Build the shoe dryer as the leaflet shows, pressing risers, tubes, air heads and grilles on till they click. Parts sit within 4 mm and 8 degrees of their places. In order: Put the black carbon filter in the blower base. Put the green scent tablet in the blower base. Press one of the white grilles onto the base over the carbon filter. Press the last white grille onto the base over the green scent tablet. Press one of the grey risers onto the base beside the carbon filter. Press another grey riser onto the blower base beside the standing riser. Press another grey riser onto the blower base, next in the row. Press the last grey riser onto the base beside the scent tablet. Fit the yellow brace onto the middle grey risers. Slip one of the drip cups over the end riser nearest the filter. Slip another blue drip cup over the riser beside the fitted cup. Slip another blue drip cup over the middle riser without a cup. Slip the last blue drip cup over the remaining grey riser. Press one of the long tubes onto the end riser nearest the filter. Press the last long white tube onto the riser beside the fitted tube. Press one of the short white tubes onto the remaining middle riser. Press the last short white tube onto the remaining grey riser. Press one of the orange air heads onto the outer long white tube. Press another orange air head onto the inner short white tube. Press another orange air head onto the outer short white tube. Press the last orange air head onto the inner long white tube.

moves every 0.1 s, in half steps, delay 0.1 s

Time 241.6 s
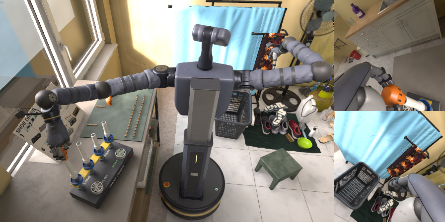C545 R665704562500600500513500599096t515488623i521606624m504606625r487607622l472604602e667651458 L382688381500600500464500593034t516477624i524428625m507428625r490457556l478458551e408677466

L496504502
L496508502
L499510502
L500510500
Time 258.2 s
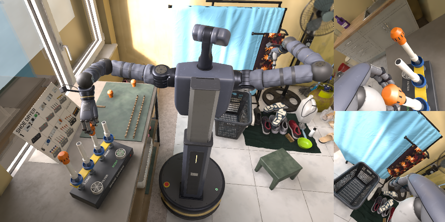C545 R665704562500600500513500599096t515488623i521606624m504606625r487607622l472604602e667651458 L400698422500600500490500599034t515477624i523428625m506427625r490457556l478458551e404678520

hold
L500498500
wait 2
L499502502
L498504503
L500508504
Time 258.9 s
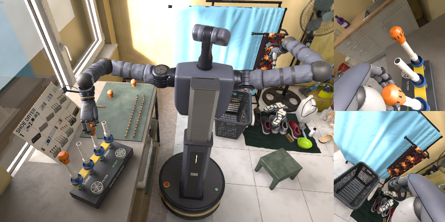C545 R665704562500600500513500599096t515488623i521606624m504606625r487607622l472604602e667651458 L400699422500600500490500599034t515477624i523428625m506427625r490457556l478458551e404677521

L501508503
L500510500
L500512500
L500512500
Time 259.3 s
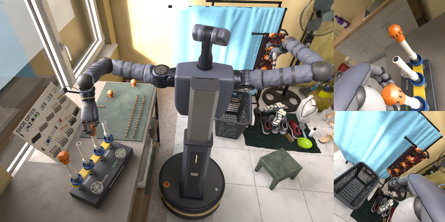C545 R665704562500600500513500599096t515488623i521606624m504606625r487607622l472604602e667651458 L400700423500600500490500599034t515477624i523428625m506427625r490457556l478458551e404677522

L500510500
L500510500
L500512500
L500514500
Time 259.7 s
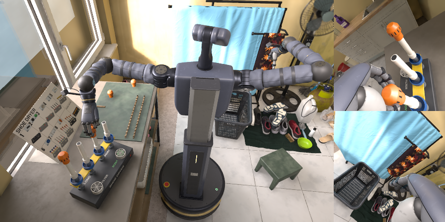C545 R665704562500600500513500599096t515488623i521606624m504606625r487607622l472604602e667651458 L400702422500600500490500599034t515477624i523428625m506428625r490457556l478458551e405677523

L498500499500500500500t500481495
hold
hold
hold
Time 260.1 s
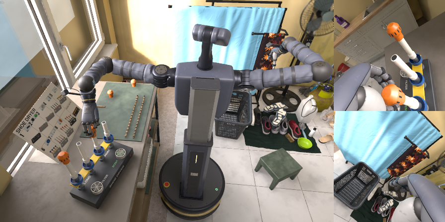C545 R665704562500600500513500599096t515488623i521606624m504606625r487607622l472604602e667651458 L399702422500600500490500599034t515477624i523428625m506428625r490457556l478458551e405677523

L502502501
hold
hold
L497506501t503467488i498517495m500517493r500500501l500500501
